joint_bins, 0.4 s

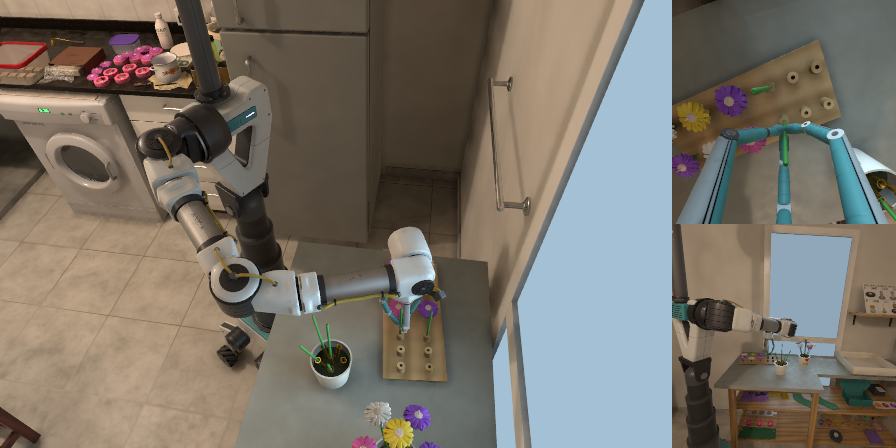R joints 77 21 -82 72 -103 89 -23, 588 -17 85, 0 0 -100, -28 -96 0, 2, tips 0 -6 199, 7 4 199, -7 4 199. Torso joints 444. Base. Camera 907 -568 1127, -47 50 -73, 76 65 -5

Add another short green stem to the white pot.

147 134 129 147 135 155 140 0 128 128 128 127 127 128 129 128 128 128 128 128 128
